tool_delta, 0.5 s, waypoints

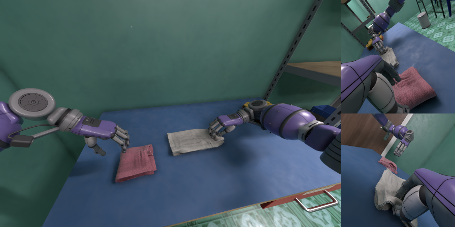R 213 406 382, -46 88 -8, -88 -47 -13, 5, tips 15 41 122, 21 61 125, 4 61 125, -13 57 122. L -193 324 239, 10 99 2, -98 11 -19, 54, tips 15 -12 124, 22 -81 125, 4 -81 125, -13 -82 122. Base. Head -17 36. Camera 1201, 0 58 81, 100 0 0

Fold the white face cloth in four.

R500504499505500500495t501505498i499493498m500495498r500498500 L500500500500500500499t500500500i500500500m500501500r500500500 B500500499
